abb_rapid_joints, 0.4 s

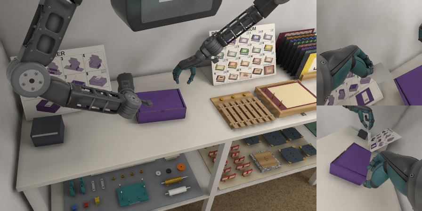R joints -20 69 -55 114 -67 7 85, 131 -200 128, -3 18 -98, 35 92 16, 41, tips 15 19 124, 21 75 126, 4 75 125, -12 76 122. L joints -24 45 -78 105 71 73 -60, 129 97 203, 68 -20 -70, -67 20 -71, 0, tips 15 -40 123, 24 -51 125, 6 -52 125, -10 -43 55. Torso joints 763. Base. Camera -752 426 908, 66 -36 -66, -46 -89 3
T_ROB_R: MoveAbsJ [-20.0,68.9,-55.3,113.7,-66.7,7.1,85.1], vmax, fine, tool0;
T_ROB_R: g_MoveTo 41.5;
T_ROB_R: Set_thumb [14.7,18.7,124.5];
T_ROB_R: Set_index [20.7,74.9,125.8];
T_ROB_R: Set_middle [4.1,75.4,125.4];
T_ROB_R: Set_ring [-12.3,75.9,122.0];
T_ROB_L: MoveAbsJ [-23.6,44.6,-78.5,104.8,70.8,73.3,-59.7], vmax, fine, tool0;
T_ROB_L: g_MoveTo 0.0;
T_ROB_L: Set_thumb [15.4,-40.1,123.2];
T_ROB_L: Set_index [23.6,-50.8,125.0];
T_ROB_L: Set_middle [6.3,-52.3,124.8];
T_ROB_L: Set_ring [-10.0,-42.8,55.4];
Set_torso [763.3];
Set_base [0.0,0.0,0.0];

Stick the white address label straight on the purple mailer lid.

T_ROB_R: MoveAbsJ [-20.1,68.8,-55.1,113.7,-66.6,7.1,84.9], vmax, fine, tool0;
T_ROB_R: g_MoveTo 41.2;
T_ROB_R: Set_thumb [14.8,18.6,124.5];
T_ROB_R: Set_index [20.6,75.0,125.8];
T_ROB_R: Set_middle [4.2,75.6,125.3];
T_ROB_L: MoveAbsJ [-21.8,29.2,-80.4,97.6,71.7,70.7,-67.8], vmax, fine, tool0;
T_ROB_L: Set_thumb [15.4,-45.5,122.1];
T_ROB_L: Set_index [22.7,-47.3,123.6];
T_ROB_L: Set_middle [5.9,-49.3,123.5];
T_ROB_L: Set_ring [-9.9,-42.6,55.7];
